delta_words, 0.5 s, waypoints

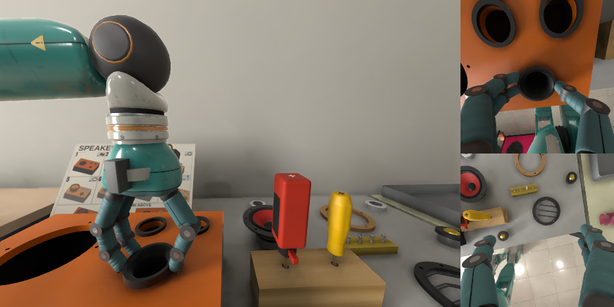R 355 -21 152, 10 95 30, 99 -7 -11, 126, tips 0 -75 146, 12 74 147, -12 74 147. L -102 160 176, 0 100 -1, 99 0 -16, 51, tips 0 34 145, 12 -34 147, -12 -34 147. Base. Camera 294, 0 15 99, 100 0 0

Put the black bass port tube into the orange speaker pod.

R right 1 up 1i500500500 L right 0 tipright 1 open 7t500504500i500496500m500496500
